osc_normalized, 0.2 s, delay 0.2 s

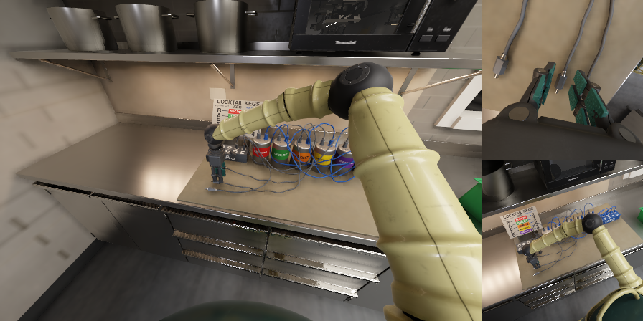R 716 197 63, 0 0 -100, -100 5 0, 36. Base. Camera 137 12 603, 80 10 -60, 13 -99 0

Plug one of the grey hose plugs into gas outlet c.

[-0.007, 0.003, -0.044, 0.000, 0.001, -0.029, 0.48, 0.000, 0.000, 0.000]
